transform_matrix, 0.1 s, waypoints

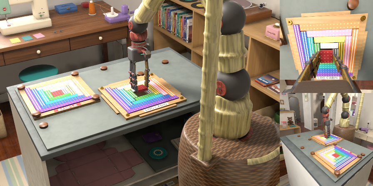R 513 10 70, -7 6 -100, -20 -98 -4, 48. Base. Camera -697 990 920, 68 -54 -50, -64 -77 -3
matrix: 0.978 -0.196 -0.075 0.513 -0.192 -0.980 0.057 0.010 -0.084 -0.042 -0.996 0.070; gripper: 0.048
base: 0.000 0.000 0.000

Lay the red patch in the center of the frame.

matrix: 0.976 -0.206 -0.075 0.511 -0.201 -0.977 0.069 0.009 -0.088 -0.053 -0.995 0.064; gripper: 0.043
